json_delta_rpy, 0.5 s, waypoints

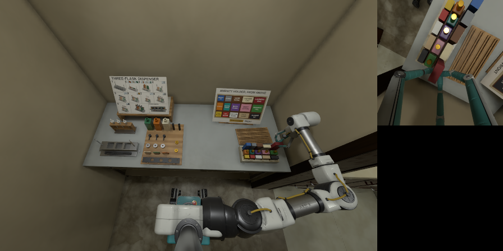R 475 -626 162, -2 0 -100, 100 0 -2, 14, tips 0 -28 200, 6 3 200, -5 3 200. Base. Camera 52 -10 1099, 50 2 -87, 3 -100 -1

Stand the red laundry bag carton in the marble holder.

{"arm": {"position": {"x": -1.2, "y": 3.6, "z": -13.5}, "rotation": {"roll": -0.4, "pitch": 0.0, "yaw": -1.5}, "grip": 0.00, "thumb": {"thumb_x": 0.0, "thumb_y": 13.0, "thumb_z": -2.7}, "index": {"index_x": -7.2, "index_y": -8.2, "index_z": -3.7}, "middle": {"middle_x": 7.2, "middle_y": -9.6, "middle_z": -3.9}}, "base": {"forward": 0.0, "left": -0.1, "turn_left": 0.0}}
